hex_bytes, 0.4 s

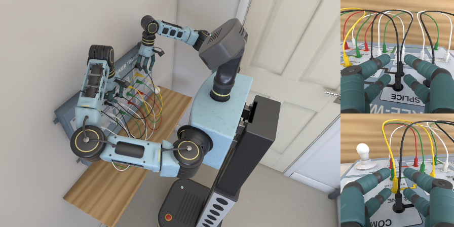R -100 627 888, -12 99 -9, -45 -14 -88, 18, tips 19 -17 131, 19 17 131, -19 18 131, -19 -18 131. L -212 606 648, 0 99 15, -42 14 -90, 19, tips 18 17 131, 19 -18 131, -19 -18 131, -19 18 131. Base. Camera 1016, 3 74 68, 100 -5 0

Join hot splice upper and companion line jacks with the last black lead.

9AF7CE6DF8008008007678006F47F680090B8018008F87FE8006FF7FF9B38F673880080080076780090D8058007038018006FE7FF8008FD7FB800800800
